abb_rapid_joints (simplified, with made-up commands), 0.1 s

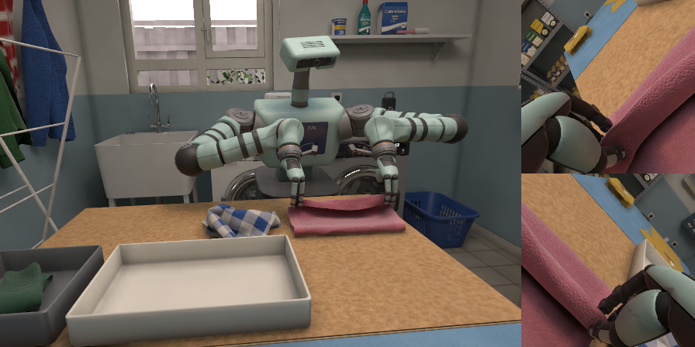R joints 79 49 -50 124 88 -129 128, 527 -96 875, 7 0 -100, 100 -7 7, 2, tips 13 29 105, 18 44 106, 1 42 107. L joints 86 64 -61 124 81 -99 107, 545 133 875, 7 -1 -100, -100 7 -7, 2, tips 14 -33 103, 17 -54 103, 3 -42 107. Torso joints 129. Base. Camera 1302 -261 1161, -96 9 -25, 10 100 -2
T_ROB_R: MoveAbsJ [79.0,48.5,-50.5,124.4,88.0,-129.5,127.6], v10, fine, tool0;
T_ROB_R: g_MoveTo 1.6;
T_ROB_R: Set_thumb [12.6,28.9,104.9];
T_ROB_R: Set_index [18.2,44.3,105.9];
T_ROB_R: Set_middle [1.1,41.8,106.9];
T_ROB_L: MoveAbsJ [86.0,63.7,-60.9,124.1,80.6,-99.4,107.2], v10, fine, tool0;
T_ROB_L: g_MoveTo 2.2;
T_ROB_L: Set_thumb [13.7,-32.8,103.4];
T_ROB_L: Set_index [17.3,-53.5,103.3];
T_ROB_L: Set_middle [2.7,-41.8,107.2];
Set_torso [129.3];
Set_base [0.0,0.0,0.0];

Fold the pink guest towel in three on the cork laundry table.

T_ROB_R: MoveAbsJ [77.6,48.6,-52.1,126.8,86.6,-130.0,130.0], v150, fine, tool0;
T_ROB_R: g_MoveTo 0.0;
T_ROB_R: Set_thumb [15.4,53.7,94.3];
T_ROB_R: Set_index [16.1,28.4,98.3];
T_ROB_R: Set_middle [4.4,31.6,100.9];
T_ROB_L: MoveAbsJ [84.1,64.0,-61.7,126.5,78.4,-99.5,109.2], v150, fine, tool0;
T_ROB_L: g_MoveTo 0.0;
T_ROB_L: Set_thumb [14.8,-51.1,95.3];
T_ROB_L: Set_index [16.8,-49.6,102.7];
T_ROB_L: Set_middle [4.4,-29.9,100.7];
Set_base [0.1,0.0,0.0];
